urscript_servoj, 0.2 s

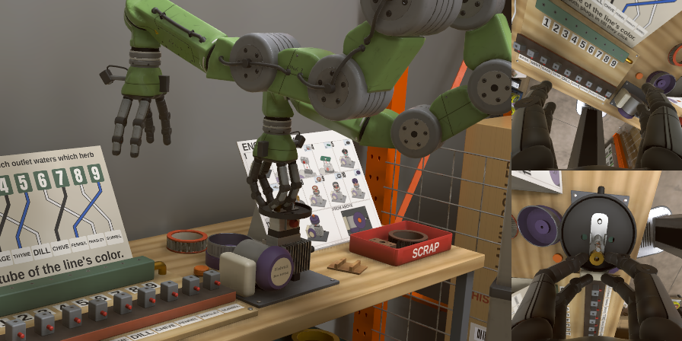R joints -1 -24 66 67 126 139 -38, 456 -191 191, 0 0 -100, -97 24 -1, 22, tips 19 -20 147, 18 19 147, -18 14 145, -18 -14 145. L joints -15 34 51 24 125 141 -121, 628 51 329, 0 0 -100, 14 -99 0, 126, tips 18 74 147, 18 -74 147, -18 -74 147, -18 74 147. Torso joints 847. Base. Camera -260 1416 635, 42 -88 -21, -90 -44 5
servoj([-0.0212, -0.4158, 1.1478, 1.1694, 2.2051, 2.4306, -0.6664]) # right
rq_move(210) # right
set_thumb([0.019, -0.020, 0.147]) # right
set_index([0.018, 0.019, 0.147]) # right
set_middle([-0.018, 0.014, 0.145]) # right
set_ring([-0.018, -0.014, 0.145]) # right
servoj([-0.2634, 0.5875, 0.8962, 0.4258, 2.1889, 2.4530, -2.1152]) # left
rq_move(0) # left
set_thumb([0.018, 0.074, 0.147]) # left
set_index([0.018, -0.074, 0.147]) # left
set_middle([-0.018, -0.074, 0.147]) # left
set_ring([-0.018, 0.074, 0.147]) # left
set_torso([0.847])
set_base([0.000, 0.000, 0.0000])

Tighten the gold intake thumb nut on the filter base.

servoj([-0.0194, -0.5104, 1.2695, 1.1067, 2.2565, 2.3637, -1.1690]) # right
rq_move(228) # right
set_thumb([0.019, -0.014, 0.147]) # right
set_index([0.018, 0.014, 0.147]) # right
set_middle([-0.018, 0.013, 0.146]) # right
set_ring([-0.018, -0.013, 0.146]) # right
set_base([0.000, 0.000, -0.0003])
